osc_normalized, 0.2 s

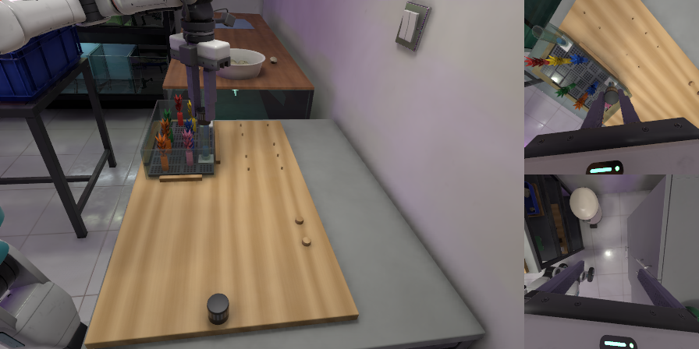R 460 -420 233, 0 0 -100, 0 -100 0, 128. L 369 456 164, 0 0 -100, 89 -46 0, 31. Base. Camera 542 -206 486, -3 81 -59, 100 8 6

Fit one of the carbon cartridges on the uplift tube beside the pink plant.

[0.000, 0.000, 0.000, 0.000, 0.000, 0.000, -1.00, -0.001, 0.000, -0.020, 0.000, 0.000, 0.000, 0.34, 0.000, 0.000, 0.000]
